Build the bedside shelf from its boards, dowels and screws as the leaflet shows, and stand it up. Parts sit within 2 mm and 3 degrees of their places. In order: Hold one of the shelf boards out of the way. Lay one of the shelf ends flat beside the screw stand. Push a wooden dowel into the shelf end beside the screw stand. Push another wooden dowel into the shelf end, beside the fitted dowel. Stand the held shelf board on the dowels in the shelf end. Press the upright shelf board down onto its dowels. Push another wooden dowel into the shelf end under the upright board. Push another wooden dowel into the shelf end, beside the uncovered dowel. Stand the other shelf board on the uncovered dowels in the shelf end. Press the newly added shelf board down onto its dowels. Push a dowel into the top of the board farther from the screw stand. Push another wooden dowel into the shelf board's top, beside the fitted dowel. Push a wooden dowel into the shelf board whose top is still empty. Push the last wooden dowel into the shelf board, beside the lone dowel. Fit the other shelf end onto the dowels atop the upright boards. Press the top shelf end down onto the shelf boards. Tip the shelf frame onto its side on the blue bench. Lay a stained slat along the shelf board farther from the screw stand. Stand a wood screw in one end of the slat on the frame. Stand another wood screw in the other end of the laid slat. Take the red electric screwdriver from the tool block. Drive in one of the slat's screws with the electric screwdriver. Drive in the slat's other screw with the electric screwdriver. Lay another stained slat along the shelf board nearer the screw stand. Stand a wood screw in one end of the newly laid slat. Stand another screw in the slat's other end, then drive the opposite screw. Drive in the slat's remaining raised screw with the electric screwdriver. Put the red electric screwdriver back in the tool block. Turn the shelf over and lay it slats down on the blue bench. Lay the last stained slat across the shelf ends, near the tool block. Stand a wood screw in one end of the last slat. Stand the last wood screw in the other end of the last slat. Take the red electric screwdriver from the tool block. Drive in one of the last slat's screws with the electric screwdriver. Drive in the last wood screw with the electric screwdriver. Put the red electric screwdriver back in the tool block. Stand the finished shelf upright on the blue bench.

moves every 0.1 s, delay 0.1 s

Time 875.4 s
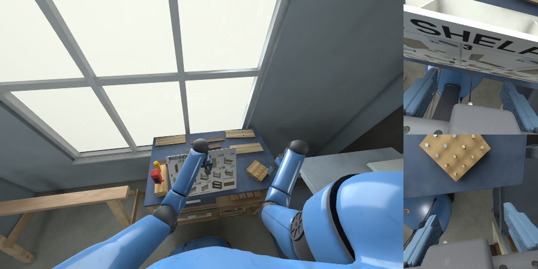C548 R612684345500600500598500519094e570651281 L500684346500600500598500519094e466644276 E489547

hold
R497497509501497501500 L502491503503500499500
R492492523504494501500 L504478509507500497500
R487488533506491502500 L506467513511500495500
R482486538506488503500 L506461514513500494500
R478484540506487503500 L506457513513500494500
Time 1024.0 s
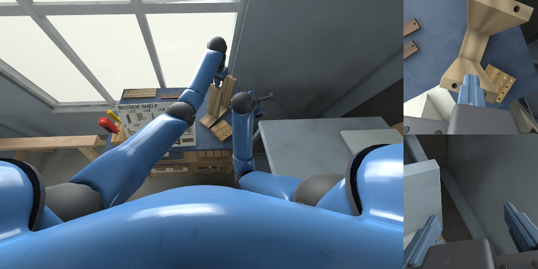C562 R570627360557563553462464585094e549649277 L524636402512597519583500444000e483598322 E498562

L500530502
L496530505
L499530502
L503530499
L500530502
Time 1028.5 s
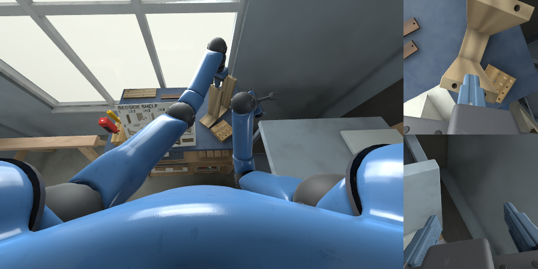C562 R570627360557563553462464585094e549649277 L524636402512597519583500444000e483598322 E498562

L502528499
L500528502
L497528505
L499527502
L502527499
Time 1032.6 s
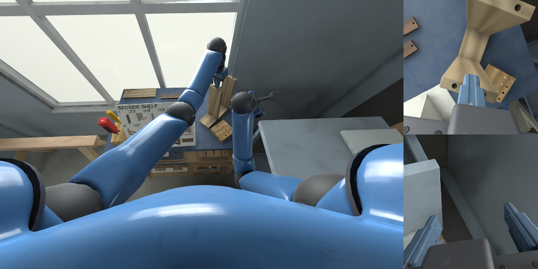C562 R570627360557563553462464585094e549649277 L523637402512598518583500444000e483598322 E498562

L500524502
L497525504
L499525502
L502526500
L500526502
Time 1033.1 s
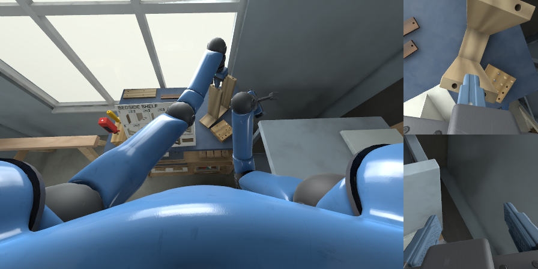C562 R570627360557563553462464585094e548649277 L523637402512598519583500444000e483598322 E498562

L497526504
L499526502
L502526500
hold
L500526502
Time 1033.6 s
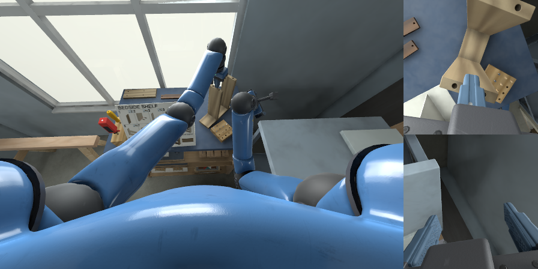C562 R570627360557563553462464585094e549649277 L523637402512597519583501444000e483598322 E498562

L499526502
hold
hold
hold
L499519501
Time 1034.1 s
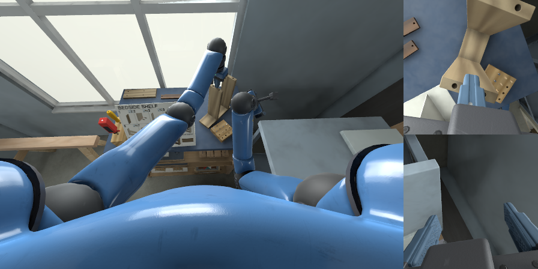C562 R570627360557563553462464585094e549649277 L523637402512597519583500444000e483598322 E498562

L499511500
L500502500
L500493499
L500482499
L499475498
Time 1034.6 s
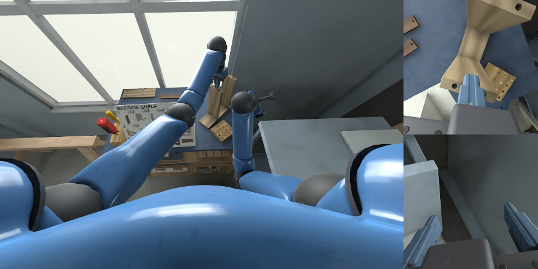C562 R570627359557563552462464585094e548649275 L523636399512598517583500444000e483598319 E498562

L499483497
hold
hold
hold
hold
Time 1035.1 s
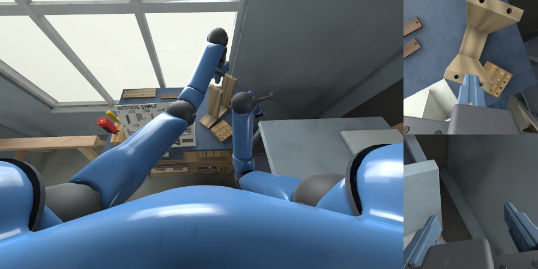C562 R570627359557563552462464585094e548649276 L523629399512598517583500444000e483596321 E498562

L500500500
R497505501501501503460
R493514506502502508460
R490522509503504512460
R487527511503505514500
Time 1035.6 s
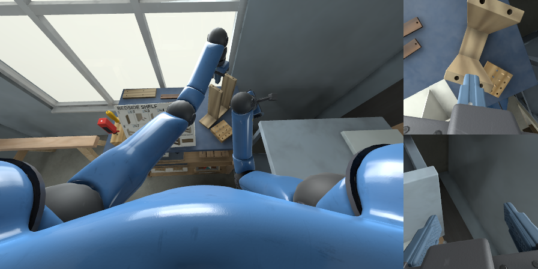C562 R568630360554566552465461585094e549649275 L523629399512598517583500444000e483596321 E498562

R486529511502506515460
R486529508502507516460
R485528506502507517464
R485528505501508517500
R485528504500509517500
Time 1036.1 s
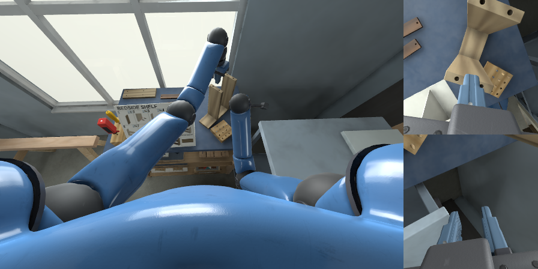C562 R560646365540577550490450586025e549649274 L523629399512598517583500444000e483596320 E498562

R486528502499509516500
R486527501499509516500
R486525500499510515500
R486524499498510515500
R486524498497510515500
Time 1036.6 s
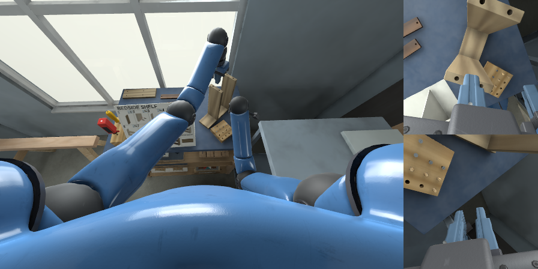C562 R552661367523587543521453586018e550649273 L523629399512598517583500444000e483596320 E498562

R486523497496511515500
R486522496496511514500
R487521496496512513500
R487520495496512513500
R487519494495512513500
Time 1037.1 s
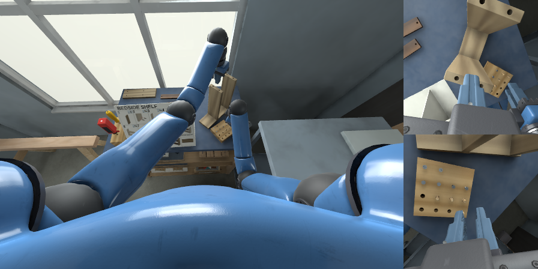C562 R545674365506594533551469580018e551650273 L523629399512598517583500444000e483596320 E498562

R487518494494512513500
R488516494495511512500
R489514494495511510500
R490513494495510509500
R491510495495508508500
